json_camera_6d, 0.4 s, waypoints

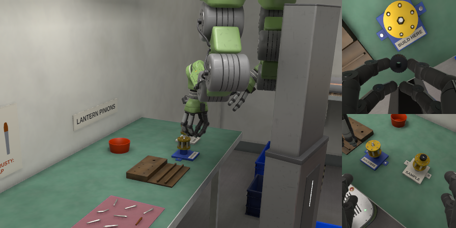R 254 -61 1686, -74 67 8, -21 -35 91, 126, tips 18 -74 147, 18 74 147, -18 74 147, -18 -74 147. L 99 79 1517, -2 96 27, 84 -13 53, 20, tips 18 17 147, 18 -19 147, -18 -10 144, -18 8 143. Base. Camera 1407, 2 -96 -27
{"right": {"position": [0.254, -0.061, 1.686], "rotation": [-0.635, -0.661, -0.400, -0.214, -0.347, 0.913], "gripper": 0.126, "thumb": [0.018, -0.074, 0.147], "index": [0.018, 0.074, 0.147], "middle": [-0.018, 0.074, 0.147], "ring": [-0.018, -0.074, 0.147]}, "left": {"position": [0.099, 0.079, 1.517], "rotation": [-0.543, -0.235, 0.806, 0.839, -0.126, 0.529], "gripper": 0.020, "thumb": [0.018, 0.017, 0.147], "index": [0.018, -0.019, 0.147], "middle": [-0.018, -0.010, 0.144], "ring": [-0.018, 0.008, 0.143]}, "base": [0.000, 0.000, 0.000]}

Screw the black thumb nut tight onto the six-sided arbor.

{"right": {"position": [0.254, -0.060, 1.688], "rotation": [-0.635, -0.661, -0.399, -0.215, -0.346, 0.913], "gripper": 0.126, "thumb": [0.018, -0.074, 0.147], "index": [0.018, 0.074, 0.147], "middle": [-0.018, 0.074, 0.147], "ring": [-0.018, -0.074, 0.147]}, "left": {"position": [0.067, 0.073, 1.566], "rotation": [-0.622, -0.222, 0.751, 0.783, -0.148, 0.605], "gripper": 0.006, "thumb": [0.018, 0.011, 0.145], "index": [0.018, -0.009, 0.144], "middle": [-0.018, -0.009, 0.144], "ring": [-0.018, 0.008, 0.143]}, "base": [0.000, 0.000, 0.000]}
